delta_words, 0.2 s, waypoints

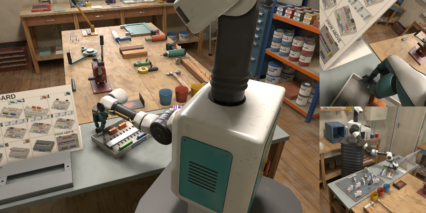R -293 763 1026, -10 99 -7, -75 -3 66, 2, tips 17 35 124, 17 58 126, 6 45 62, -10 43 56, -22 41 51. Base. Camera 812, 0 53 85, 100 1 0

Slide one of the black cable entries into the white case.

R right 2 down 1 away 2 tipaway 0 close 2t501514496i502486495m500500500r500500500l500500500 B500500500
